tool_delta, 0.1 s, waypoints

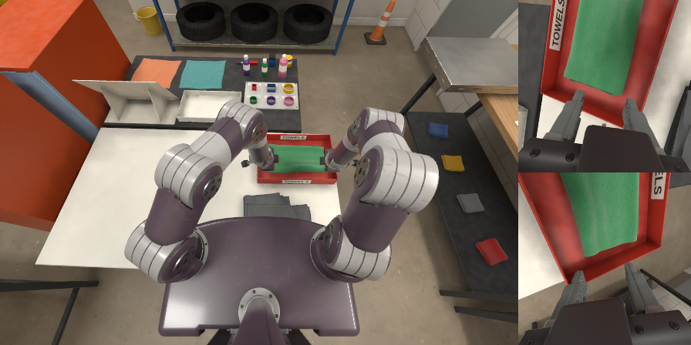R 310 820 471, 14 88 45, -2 -45 89, 55. L 55 818 473, 24 88 42, 4 42 -91, 56. Base. Head 0 63. Camera 966, 0 89 45, 100 0 0

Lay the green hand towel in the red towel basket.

R486506465498499500504 L488494460504499501503 B500499500 E503500
